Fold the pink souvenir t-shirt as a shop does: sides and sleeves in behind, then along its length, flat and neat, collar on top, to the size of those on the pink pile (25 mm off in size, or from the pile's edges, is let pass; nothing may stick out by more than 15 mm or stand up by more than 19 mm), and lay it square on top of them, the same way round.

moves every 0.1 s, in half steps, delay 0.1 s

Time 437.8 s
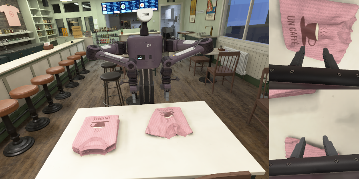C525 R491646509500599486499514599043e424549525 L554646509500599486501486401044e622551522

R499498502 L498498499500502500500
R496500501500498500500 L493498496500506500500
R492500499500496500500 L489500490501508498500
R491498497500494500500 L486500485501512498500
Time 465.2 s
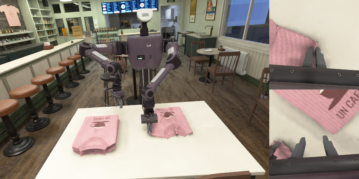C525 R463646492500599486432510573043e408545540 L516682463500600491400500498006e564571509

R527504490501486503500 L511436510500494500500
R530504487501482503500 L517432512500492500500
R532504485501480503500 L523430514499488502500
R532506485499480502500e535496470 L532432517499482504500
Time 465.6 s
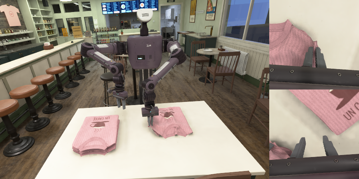C525 R468647489500599487424508564043e412545535 L518669465500600491400500493006e571562507

R532506485499480502500 L544434521497476503500
R532504485501480503500 L558438523497476501500
R532506485501480503500 L565440526497476501500
R532504485499480502500 L571446528497474503500
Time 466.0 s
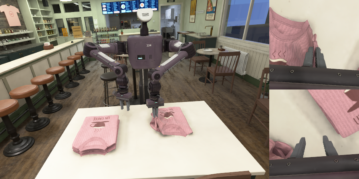C525 R475649485500599488415506552043e419545529 L529655470500599488403497476006e586553507

R532504485499480502500 L575452529497474503500
R532506485501480503500 L573460528499476504500e572480526
R530506485501480503500 L571468528499474502500e565484528
R530506485499480504500 L573476528499472502500e561490531
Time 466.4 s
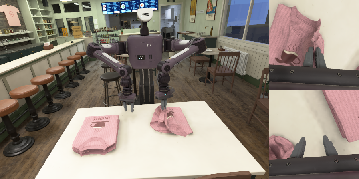C525 R482650481500599489408505538043e426545524 L545645475500599486409494458006e605547513

R530506485499480504500 L573478528501472504500e565492538
R530506485501480503500 L575480529501470504500
R530504487501480503500 L575482529501470504500
R527504488499482502500 L569484527501472503500
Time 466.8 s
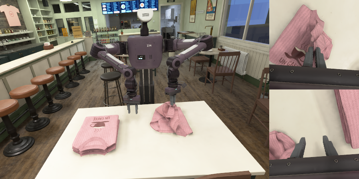C525 R489652477500599489403502523043e434546520 L561640481500599486421491439006e620545522

R523504489499484502500 L563488525501476503500
R518504489500486500500 L552494521499480502500
R513502492500490500500 L541496518500484500500
R508502496500492500500 L527496513500490500500
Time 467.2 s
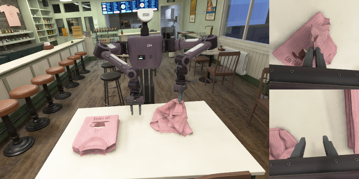C525 R494653475500599489401501511043e440547518 L574639486500599486433490427006e632546532

R504500499 L516498509500494500500
R502500501500498500500 L507498504500496500500
R499498502 L501498503
hold
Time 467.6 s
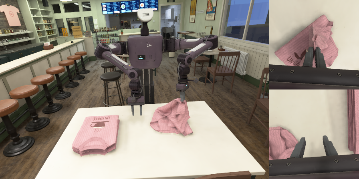C525 R496654474500599489400501508043e442547517 L578638487500599486436489424006e635547536

hold
hold
hold
R495498503 L497498503
L495498503
